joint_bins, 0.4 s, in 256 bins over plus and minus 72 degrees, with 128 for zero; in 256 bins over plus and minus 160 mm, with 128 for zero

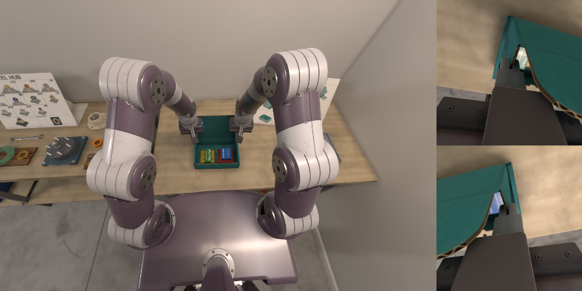R joints -10 25 15 113 -3 19 17, 431 -126 1040, 13 1 -99, -7 -100 -2, 2. L joints -16 27 15 109 -2 22 22, 437 83 1038, 12 -2 -99, 6 -100 2, 2. Torso joints 821. Base. Camera 7 -5 1680, 50 -3 -86, -6 -100 0

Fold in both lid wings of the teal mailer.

125 129 128 126 128 129 156 92 125 129 128 126 128 130 156 92 128 128 128 128
